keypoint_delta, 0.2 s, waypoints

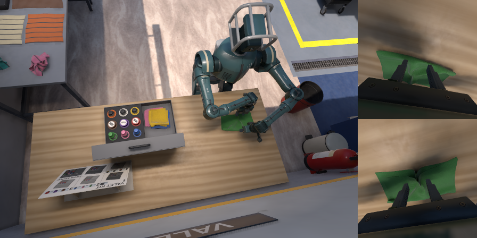R 583 1225 463, 3 98 -18, 99 0 17, 44. L 605 1222 341, -3 99 17, -99 0 -16, 50. Base. Camera 1287, 9 94 32, 99 -10 0

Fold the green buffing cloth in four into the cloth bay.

R500499502499500500499500500 L499501504499500501499500500 B500500500
